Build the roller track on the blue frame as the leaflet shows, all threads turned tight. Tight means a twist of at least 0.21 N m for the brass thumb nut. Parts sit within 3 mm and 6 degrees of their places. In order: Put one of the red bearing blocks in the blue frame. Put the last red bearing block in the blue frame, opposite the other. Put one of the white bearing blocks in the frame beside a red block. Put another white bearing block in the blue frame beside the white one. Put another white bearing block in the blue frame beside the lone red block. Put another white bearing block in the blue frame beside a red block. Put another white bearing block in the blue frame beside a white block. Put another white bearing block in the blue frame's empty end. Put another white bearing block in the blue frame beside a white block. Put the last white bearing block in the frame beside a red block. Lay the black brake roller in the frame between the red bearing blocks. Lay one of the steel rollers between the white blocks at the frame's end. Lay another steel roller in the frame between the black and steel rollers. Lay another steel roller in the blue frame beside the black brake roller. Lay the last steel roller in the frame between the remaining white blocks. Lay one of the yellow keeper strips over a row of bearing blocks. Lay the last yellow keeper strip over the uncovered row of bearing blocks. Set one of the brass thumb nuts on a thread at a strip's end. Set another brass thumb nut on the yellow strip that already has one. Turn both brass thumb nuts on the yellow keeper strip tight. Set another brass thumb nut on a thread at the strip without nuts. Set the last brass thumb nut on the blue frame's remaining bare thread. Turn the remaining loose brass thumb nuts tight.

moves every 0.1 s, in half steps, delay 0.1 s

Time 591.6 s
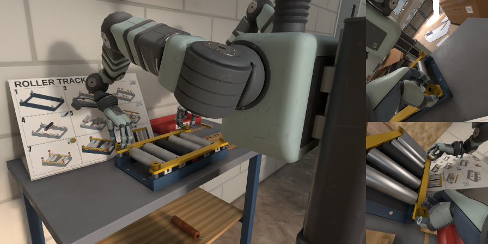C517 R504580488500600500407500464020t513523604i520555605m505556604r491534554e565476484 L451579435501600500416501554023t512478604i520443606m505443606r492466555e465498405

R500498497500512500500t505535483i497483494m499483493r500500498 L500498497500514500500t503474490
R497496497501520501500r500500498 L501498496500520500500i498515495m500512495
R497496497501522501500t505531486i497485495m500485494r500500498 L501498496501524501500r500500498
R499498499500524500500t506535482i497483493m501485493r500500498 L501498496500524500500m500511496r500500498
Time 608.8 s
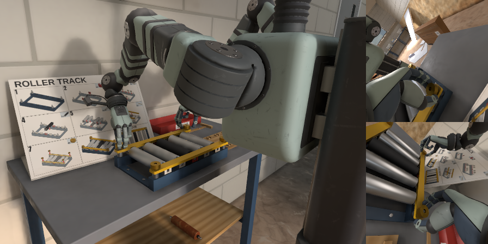C517 R505580488500600500403500477036t513515604i520564605m505564605r491534555e565474482 L451579436500600500432500574028t513480604i520439605m505440605r492466550e471497410

L501498496500432500500t500505500m500495500r500500504
L501496496499474499500i499499500m500499500r500500504
Li499501500
hold
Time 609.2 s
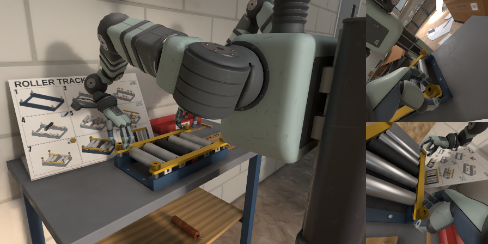C517 R505579488500600500403500477036t513515604i520564605m505564605r491534555e565474482 L451579435500600499413501549037t513486604i520435605m505436605r492466554e463499404

Li500501500
L501500496
Lt500497500i500503500m500503500
L501500496503502500500t500494500i500506500m500507500
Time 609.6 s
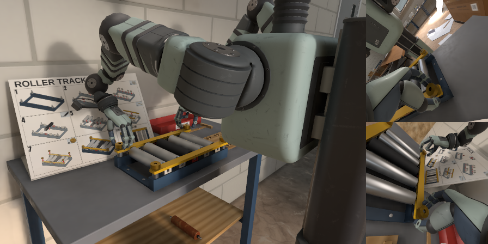C517 R505580488500600500403500477036t513515604i520564605m505564605r491534555e565474482 L451579436500600499413501550035t513485604i520437605m505437605r492466555e464499405

L503498497501504501500t500490500i500509500m500510500
L503498497500506500500i500505500m500505500
L503500497500508500500t500497500i500505500m500505500
L500500497500514500500t500496499i500503499m500503499
